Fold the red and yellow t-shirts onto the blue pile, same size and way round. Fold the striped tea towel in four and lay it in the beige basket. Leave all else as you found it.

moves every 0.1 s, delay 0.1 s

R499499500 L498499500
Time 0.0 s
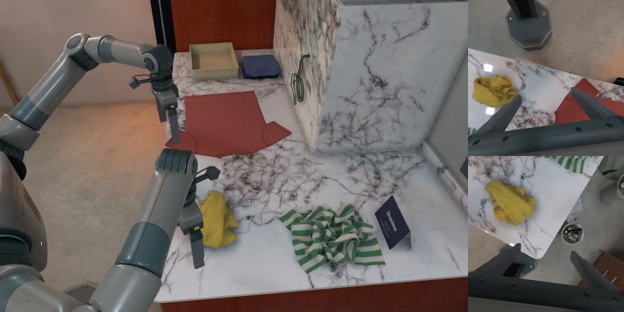C542 R472689374500600500546500411128e450636293 L444685485500600500454500589128e370630526

B501502500
B502506498
B503511496
B505517495
B508523494
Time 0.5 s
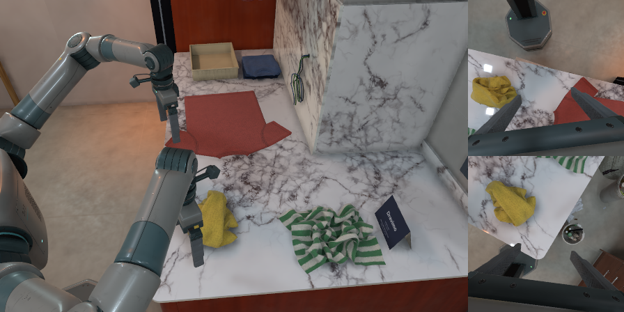C542 R471689377500600500545500411128e448636297 L444685488500600500455500589128e370630531

B510529491
B512534490
R498499501 B513539489
B514543487
B516548485
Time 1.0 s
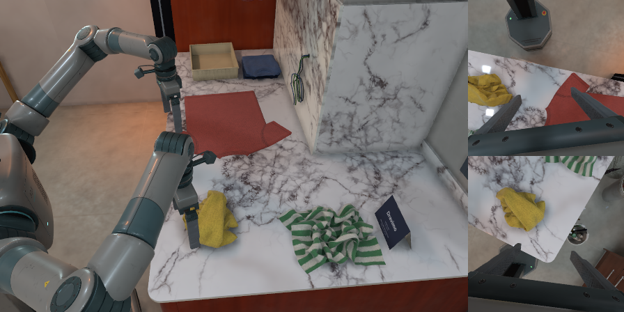C542 R468689391500600500541500409128e441636312 L445685504500600500459500591128e373630549

B518552484
B519556484
B520559483
B521562481
B522564480
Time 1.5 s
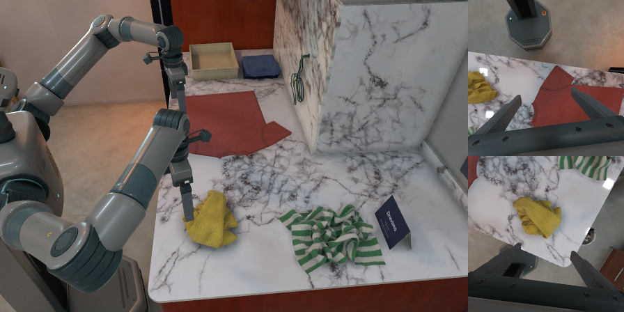C542 R463689415500600500535500406128e432636337 L448685528500600500465500594128e379630578

B523566480
B523568480
B523569480
B524570480
L499499501 B524570479
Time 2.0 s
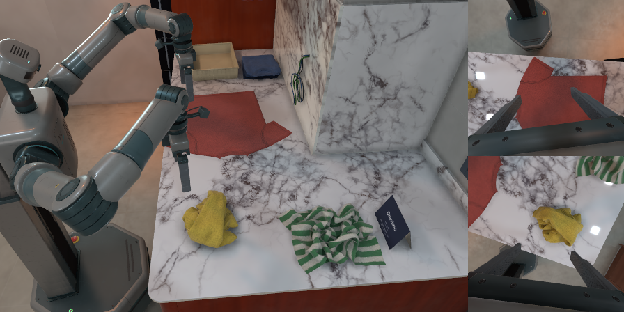C542 R460689443500600500528500404128e423636368 L453685557500600500472500596128e389630612

B524569479
B524568480
B523567480
B522565480
L498499500 B522563481
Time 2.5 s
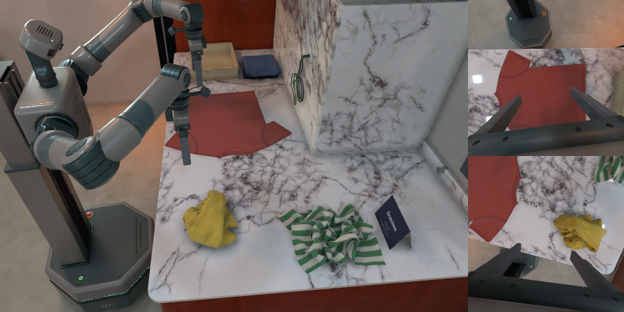C542 R459689471500600500520500402128e416636399 L461685586500600500480500598128e401630645

B521560482
B519557483
B518554484
B517550485
B515545487
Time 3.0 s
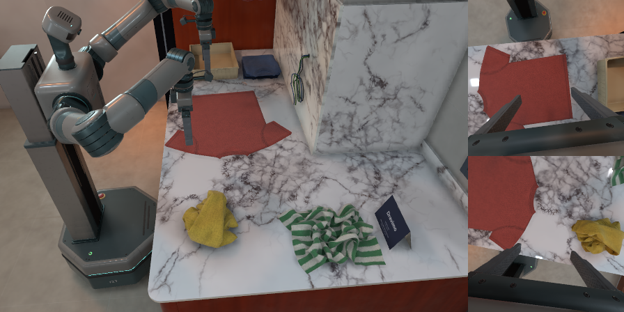C542 R459689494500600500514500401128e412636425 L469685609500600500486500599128e413630671

B513540488
B512536489
B510531491
B508525493
B507520494
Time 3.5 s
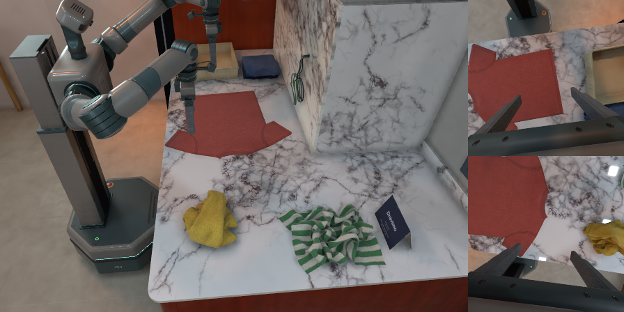C542 R461689509500600500510500401128e411636441 L475685623500600500490500599128e421630687

B505514495
B503508497
hold
hold
hold
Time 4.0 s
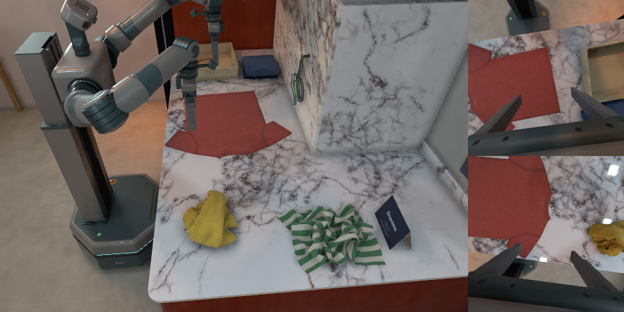C542 R461689511500600500509500400128e410636444 L476685625500600500491500600128e423630690

hold
hold
R497503504500504500460 L496504502500504500460
R493507506500508500460 L492508501500508500460
R489513509500514500460 L487514501500514500460
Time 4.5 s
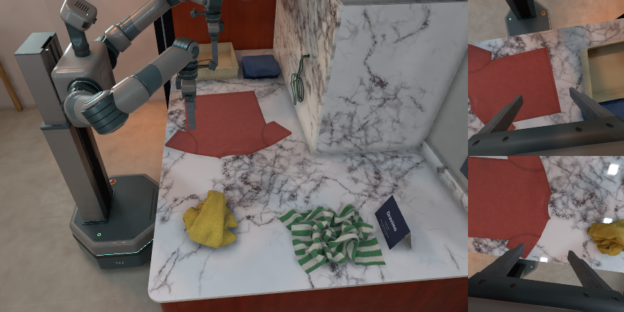C542 R460690512500600500505500400088e410636444 L475686625500600500495500600090e423631691

R486517511500519500460 L484519501500519500460
R484519513500522500462 L481523502500522500460
R484520514500522500500e501498502 L481524502499522500484
R484521514500522500500 L481523502499522500500
R484521514500522500500 L481523501500522500500
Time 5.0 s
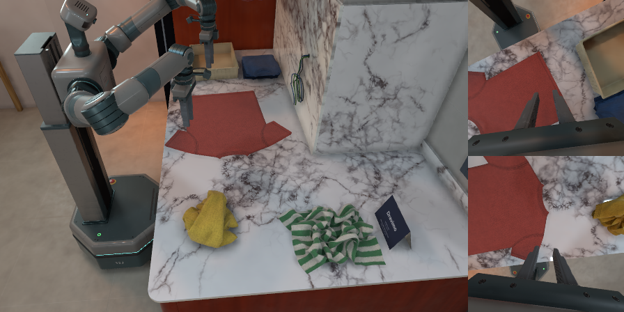C542 R455699517500600500475500403036e410636444 L468695625500600500525500597036e423637697

R484521513500523500500 L481523502500523500500e500514511
R484521513500523500500 L481524501500523500500
R484521513500523500500 L481524501500523501500
R483521514501523500500 L480524502500523500500
R483521514501523500500e505497506 L481524501500523500500
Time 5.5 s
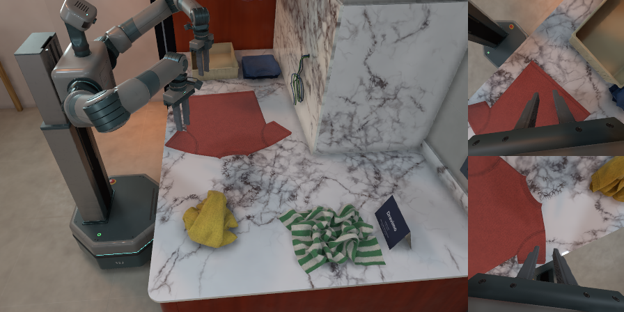C542 R448708522500600500444500417036e412636446 L461706626500600500556500583036e423643701

R484521514501522500500 L481523501500522500500
R484521514500522500500 L481523501500522500500
R484521514500523500500 L480523502500522501500
R484521514500523500500 L481524502500523501500
R484521513500523500500e510496511 L481524502499523500500e500515507
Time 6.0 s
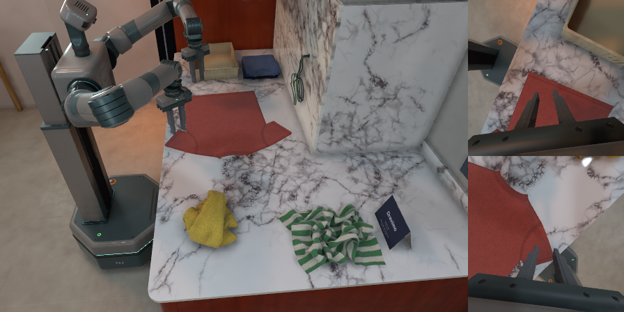C542 R441718528500600500419500441036e415634449 L453716626500600501580500559036e423651705

R484521513501522500500e510495512 L481524501499523500500
R484521513501522500500 L481523501500523500500
R484521514501523500500 L480523501500523500500
R484521513500522500500 L481523501500522500500
R486517511500519500500 L484520501500518500500
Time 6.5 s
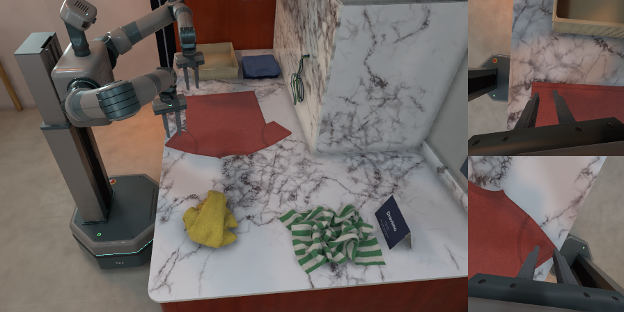C542 R435727534500600500404500471036e420632455 L445727626500600500596500529036e423657708

R489513509500515500500 L488515501500514500500
R493507505 L492508500500509500500
hold
hold
hold
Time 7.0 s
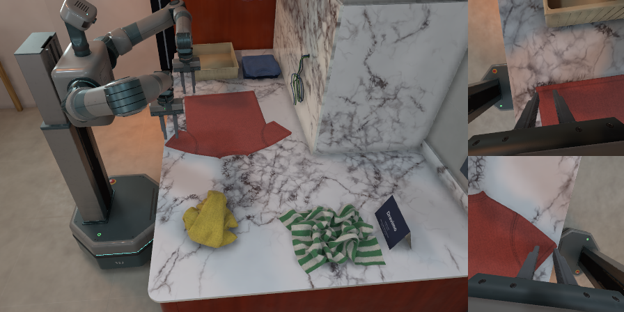C542 R432731536500600500401500484036e423632458 L442731626500600500599500516036e423660709

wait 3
R499499501
L498499501
hold
hold
L499499500
R499499500
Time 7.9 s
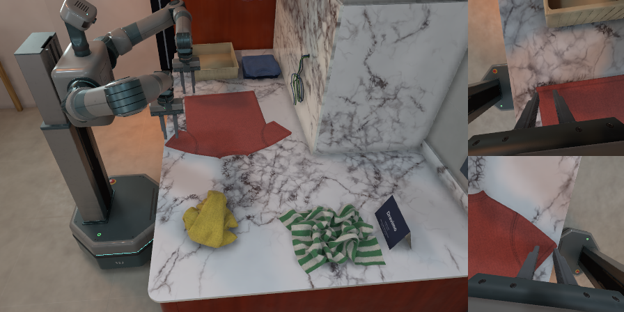C542 R432731536500600500401500484036e423632458 L442731627500600500599500516036e423660709

hold
R499502499 L499502500
R499507498 L499507500
R500512497e506515495 L499513500
R500515497e508521495 L499515500
R500516497e508520494 L499516500
R500516496 L499516500
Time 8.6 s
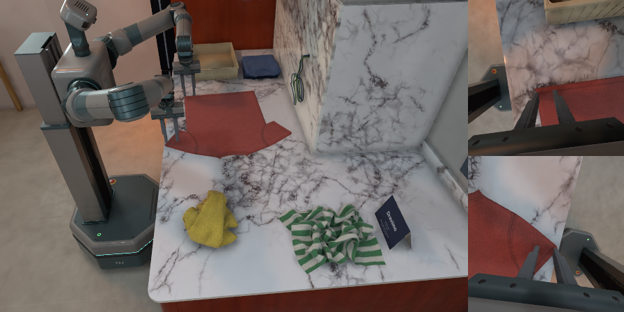C542 R433736535500600500401500484036e425637456 L442736626500600500599500516036e424663709

R500513497 L498513500
hold
hold
R499500500 L499501500
hold
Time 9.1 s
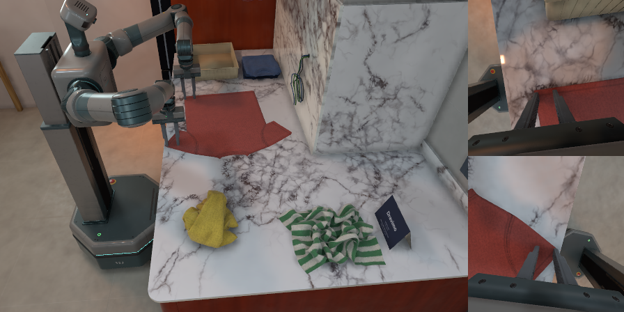C542 R433739534500600500401500484036e426640456 L442739626500600500599500516036e424665709

hold
R499501500500501500497 L499501500500500500497
hold
L499502500500500500497
R499501500500500500497
L499502501500500501497
